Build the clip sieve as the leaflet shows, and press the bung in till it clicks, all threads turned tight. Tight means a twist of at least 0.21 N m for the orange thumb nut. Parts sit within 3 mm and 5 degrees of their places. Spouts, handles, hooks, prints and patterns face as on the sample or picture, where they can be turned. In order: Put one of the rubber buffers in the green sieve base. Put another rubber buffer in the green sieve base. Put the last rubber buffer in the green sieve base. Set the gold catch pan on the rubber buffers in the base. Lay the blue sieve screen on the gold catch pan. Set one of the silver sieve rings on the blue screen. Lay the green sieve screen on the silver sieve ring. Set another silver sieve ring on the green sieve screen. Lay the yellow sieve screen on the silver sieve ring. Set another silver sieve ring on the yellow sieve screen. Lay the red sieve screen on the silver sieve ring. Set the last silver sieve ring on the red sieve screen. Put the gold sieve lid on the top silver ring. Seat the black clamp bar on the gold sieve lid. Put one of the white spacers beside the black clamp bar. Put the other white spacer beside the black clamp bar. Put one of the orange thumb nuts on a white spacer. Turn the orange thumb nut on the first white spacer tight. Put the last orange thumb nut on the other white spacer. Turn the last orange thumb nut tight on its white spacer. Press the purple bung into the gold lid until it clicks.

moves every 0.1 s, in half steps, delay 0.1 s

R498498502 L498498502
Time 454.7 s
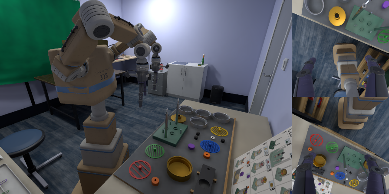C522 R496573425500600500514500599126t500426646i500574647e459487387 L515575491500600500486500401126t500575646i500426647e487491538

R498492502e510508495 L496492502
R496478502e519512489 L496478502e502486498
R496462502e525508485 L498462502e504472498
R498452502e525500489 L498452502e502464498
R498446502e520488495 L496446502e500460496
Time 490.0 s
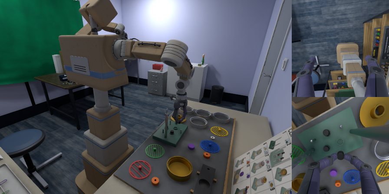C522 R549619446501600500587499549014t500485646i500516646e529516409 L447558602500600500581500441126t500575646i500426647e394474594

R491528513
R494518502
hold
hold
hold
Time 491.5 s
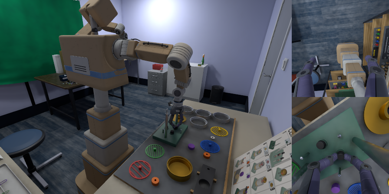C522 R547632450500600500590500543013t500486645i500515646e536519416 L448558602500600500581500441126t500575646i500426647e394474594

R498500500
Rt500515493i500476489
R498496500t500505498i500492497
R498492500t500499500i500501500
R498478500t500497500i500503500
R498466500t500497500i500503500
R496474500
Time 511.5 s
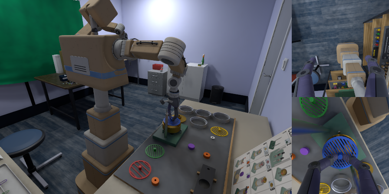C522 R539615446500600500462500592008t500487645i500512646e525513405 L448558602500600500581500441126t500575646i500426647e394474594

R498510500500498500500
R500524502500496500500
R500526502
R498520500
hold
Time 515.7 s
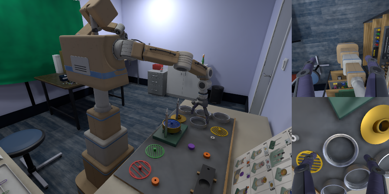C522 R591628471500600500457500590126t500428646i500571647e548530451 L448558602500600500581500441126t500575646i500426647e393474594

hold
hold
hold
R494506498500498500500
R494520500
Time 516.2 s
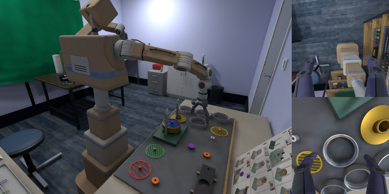C522 R591628471500600500457500590126t500428646i500571647e548530450 L448558602500600500581500441126t500575646i500426647e393474594

R494528500
R496528500
R496522498
R496514500
R496506500
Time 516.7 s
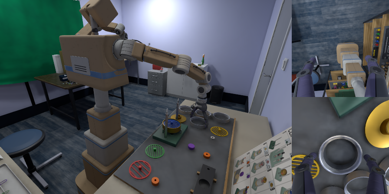C522 R591636471499600500456500590126t500428646i500571647e548535455 L448558602500600500581500441126t500575646i500426647e393474594

hold
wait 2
Rt500512500i500488500
hold
Rt500510500i500489500
Rt500501501i500499501
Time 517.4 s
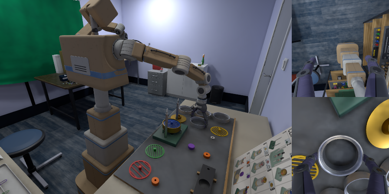C522 R591637471500600500456500590109t500437646i500563646e548536455 L448558602500600500581500441126t500575646i500426647e393474594

Rt500502502i500490503
Rt500508503i500480503
R492488496t500512502i500478502
R487474491t500515501i500478501
R479458481
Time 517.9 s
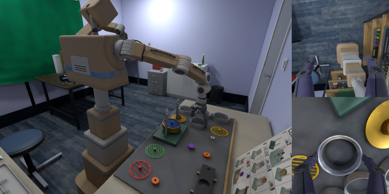C522 R590635471500600500456500590108t500436647i500561648e548535454 L448558602500600500581500441126t500575646i500426647e393474594

R466444466
R455434450500498500500t500514502
R445432441
R440432433500496500500
R438440429500494502500
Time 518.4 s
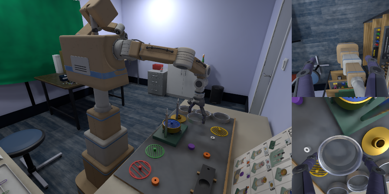C522 R579619457501600500455501589108t500437646i500561647e542521427 L448558602500600500581500441126t500575646i500426647e393474594

R434446427500492502500
R428452434500492502500
R415460446e444474435
R406474469500500502500e447482445
R403492491500504502500e460488462
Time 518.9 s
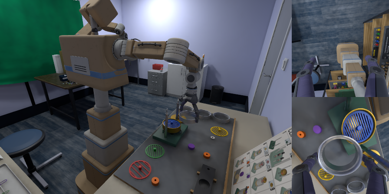C522 R561608442501600500451501587108t500437646i500561647e530513409 L448558602500600500581500441126t500575646i500426647e393474594

R402506509500508502500
R419514520500508502500
R439516519500506502500
R461516512502504502500
R482514505
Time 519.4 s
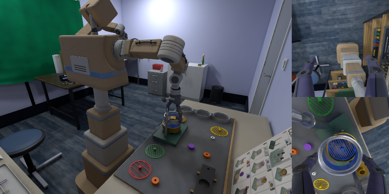C522 R540612446500600500456500590108t500437646i500561647e524511404 L448558602500600500581500441126t500575646i500426647e394474594

R494508500500502500500
R498502500
R498498500500500500500
hold
hold
hold
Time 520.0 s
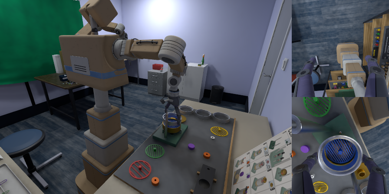C522 R539614446500600500457500590108t500437646i500561647e525512405 L448558602500600500581500441126t500575646i500426647e394474594

hold
hold
R498496500
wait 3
R498508502
R498518502
R498520502
R496514500
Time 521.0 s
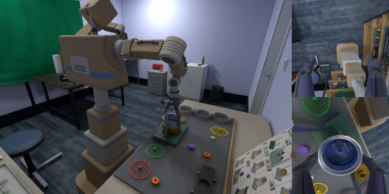C522 R539616446500600500457500590108t500437646i500561647e526512406 L448558602500600500581500441126t500575646i500426647e394474594

R498506498
hold
R496496500
hold
Rt500511502i500484502
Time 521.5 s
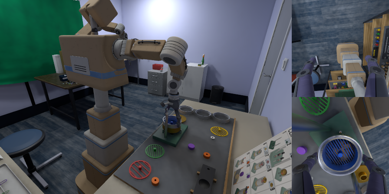C522 R539619446500600500457500590108t500437646i500561647e527513407 L448558602500600500581500441126t500575646i500426647e394474594

R498494500t500504501i500495501
R498490500t500499500i500501500
R498478500t500497500i500503500
R496470500t500495500i500505500
R496476498t500489500i500511500
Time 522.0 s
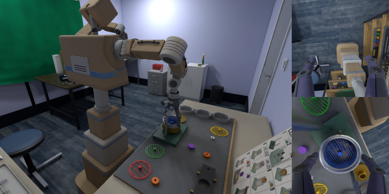C522 R539615446500600500457500590115t500433646i500565647e526512406 L448558602500600500581500441126t500575646i500426647e394474594

Rt500492500
hold
hold
R493478490t500506500i500494500e483500485
R487460477t500513500i500488500
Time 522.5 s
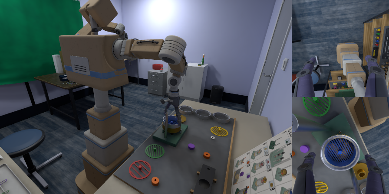C522 R539613445500600500457500590126t500426647i500572647e524512404 L448558602500600500581500441126t500575646i500426647e394474594

R472454457500498500500
R461460440t500509499i500491499
R448476431t500506499i500491499
R440494425500498500500t500505499i500490499e410480461
R436514425t500506500i500489500e408496465
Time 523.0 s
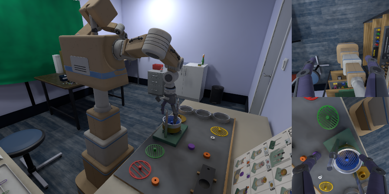C522 R530605432500600500456500590098t500441646i500556647e509506395 L447558602500600500581500441126t500575646i500426647e394474594

R438530431t500507500i500488500e419502474
R446546435t500508500i500488500e447494487
R455558438500502500500t500508500i500488500e480490497
R461560442t500507500i500488500e498494500
R467556450500502500500t500507500i500488500e510506501
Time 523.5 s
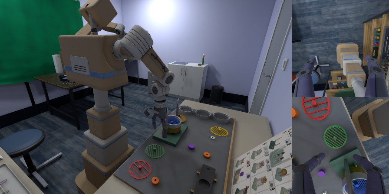C522 R516617414500600500456500590070t500453646i500539647e491504389 L448558602500600500581500441126t500575646i500426647e394474594

R476548459t500508500i500488500e514512501
R483536473t500509500i500488500e508518500
R489524489t500512500i500495500
R496514498t500512500i500495500
R498506500t500512500i500496500
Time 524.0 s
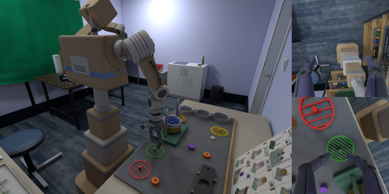C522 R511629406500600500457500590039t500469646i500524647e493508389 L448558602500600500581500441126t500575646i500426647e394475594

Rt500501500i500496499
Rt500504499i500489497
Rt500501500i500498500
Rt500508498i500493498
R498500500t500504501i500505502
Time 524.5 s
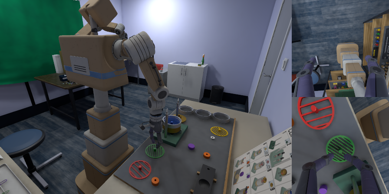C522 R511629406500600500457500590025t500475646i500517645e493508389 L448558602500600500581500441126t500575646i500426647e394475594

R498508500t500503499i500498499
R500518500t500499501i500505501
R500526500
R498528500i500504501e482542493
R498522498e466544492
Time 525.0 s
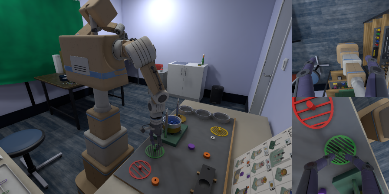C522 R512634406500600500456500590025t500478646i500520646e495512389 L448558602500600500581500441126t500575646i500426647e394475594

R496516498e470538496
R496508500e486518497
Re496504498
hold
hold
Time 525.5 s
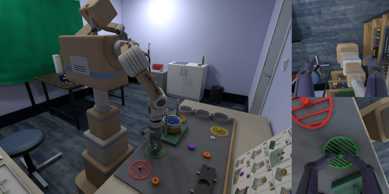C522 R512637406500600500457500590026t500478646i500521646e489520388 L448558602500600500581500441126t500575646i500426647e394475594

Rt500505500i500496500
hold
Rt500505500i500496500
Rt500505500i500496500
Rt500505500i500496500
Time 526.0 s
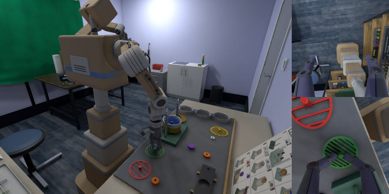C522 R512637406500600500457500590017t500483646i500517646e488520388 L448558602500600500581500441126t500575646i500426647e394474594

Rt500505500i500496500
Rt500502500i500495500
Rt500503499i500496499
Rt500507496i500489495
Rt500512494i500482491
R500496500t500513494i500482491
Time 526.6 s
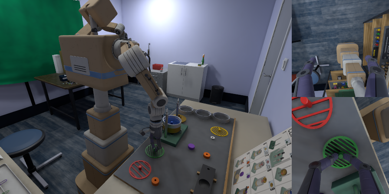C522 R512637406500600500457500590009t500488646i500513646e488520388 L448558602500600500581500441126t500575646i500426647e394474594

R502482500500502500500i500482492
R508466500500504500500
R524450501500508500500
R540440504500512500500
R556434507500514500500
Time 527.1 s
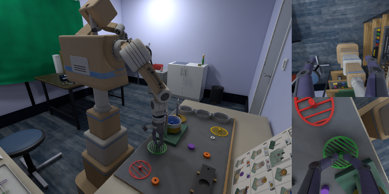C522 R516629406500600500461500592008t500488645i500513646e490515388 L447558602500600500581500441126t500575646i500426647e394474594

R571434510500516498500e533466510
R577436516500518500500e541476514
R579438522500518500500e545482516
R576440536500518500500
R569440548500516500500
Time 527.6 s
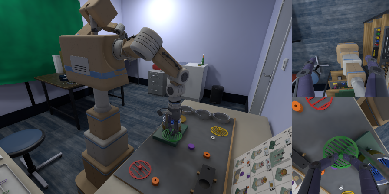C522 R538611412500600500477500597008t500488645i500513646e502505392 L448558602500600500581500441126t500575646i500426647e394474594

R551446563500514500500
R538452576500514498500
R517468585500514498500
R494486584500514500500
R476504583500514500500e545526524
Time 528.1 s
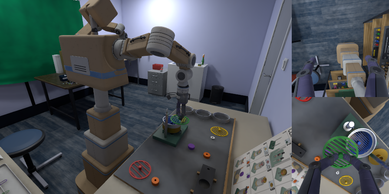C522 R547601431500600500489500599008t500488645i500513646e512504397 L448558602500600500581500441126t500575646i500426647e394474594

R466518574500512500500
R467524554502510500500
R472524538502508500500
R485518517
R492512504
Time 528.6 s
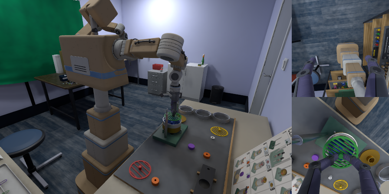C522 R540607446500600500499500600008t500488645i500513646e523509403 L448558602500600500581500441126t500575646i500426647e394474594

R496506498
hold
hold
hold
R498510498
R498524498
